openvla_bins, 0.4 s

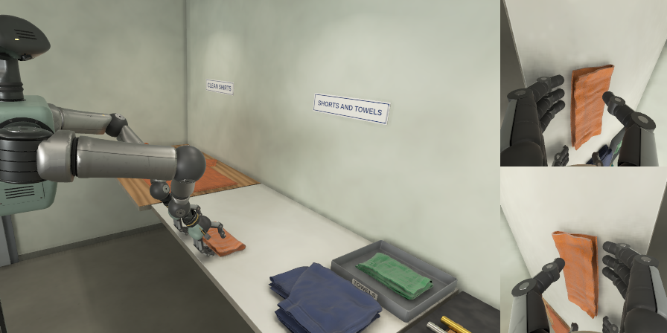R -136 299 1269, 48 67 56, -67 70 -25, 59, tips 0 -39 145, 23 38 147, 0 37 146, -23 37 147. L -246 248 1412, 48 67 57, 68 -69 24, 59, tips 0 39 145, 23 -38 146, 0 -38 147, -23 -37 147. Base. Camera 722, 5 -95 -30

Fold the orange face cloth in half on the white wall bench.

138 118 133 114 122 145 134 128 124 128 128 131 128 128 131 128 128 131 128 141 119 132 117 123 144 133 128 131 128 128 125 128 128 125 128 128 126 128 128 128 128
